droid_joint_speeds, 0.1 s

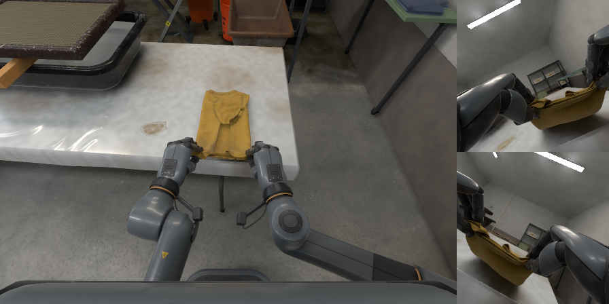R joints -1 49 -59 126 -68 -55 108, 445 -62 850, 72 23 -65, 68 -2 74, 0, tips 16 36 124, 24 50 125, 6 52 126, -13 48 121. L joints -39 0 -33 132 -19 -12 13, 454 86 854, 70 -29 -65, -68 1 -74, 0, tips 15 -35 124, 24 -50 125, 6 -52 126, -13 -47 121. Torso joints 581. Base. Head 0 55. Camera 122 0 1324, 57 0 -82, 0 -100 0

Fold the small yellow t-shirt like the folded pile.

[0.11, 0.05, 0.10, 0.35, 0.83, -0.07, -0.49, 1.00, 0.000, 0.000, 0.000, 0.000, 0.000, 0.000, 0.000, 0.000, 0.000, 0.000, 0.000, 0.000, 0.35, 0.20, -0.08, 0.24, -0.29, -0.92, 0.55, 1.00, 0.000, 0.000, 0.000, 0.000, 0.000, 0.000, 0.000, 0.000, 0.000, 0.000, 0.000, 0.000, 0.008, 0.000, 0.000, 0.00, 0.00, 0.00]
